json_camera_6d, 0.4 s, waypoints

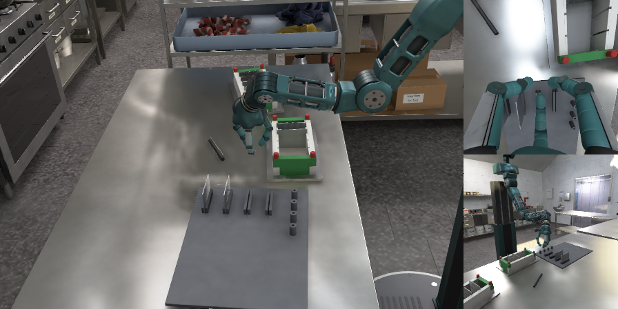R 63 -29 1498, 13 72 68, 77 36 -53, 30, tips 0 -23 153, 20 12 152, -20 12 153. Base. Camera 953, -6 -83 -55
{"arm": {"position": [0.063, -0.029, 1.498], "rotation": [0.629, -0.589, 0.508, 0.767, 0.363, -0.529], "gripper": 0.030, "thumb": [0.000, -0.023, 0.153], "index": [0.020, 0.012, 0.152], "middle": [-0.020, 0.012, 0.153]}, "base": [0.000, 0.000, 0.000]}

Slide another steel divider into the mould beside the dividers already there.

{"arm": {"position": [-0.004, 0.039, 1.439], "rotation": [0.207, -0.686, 0.698, 0.977, 0.111, -0.181], "gripper": 0.030, "thumb": [0.000, -0.024, 0.153], "index": [0.020, 0.012, 0.153], "middle": [-0.020, 0.012, 0.153]}, "base": [0.000, 0.000, 0.000]}
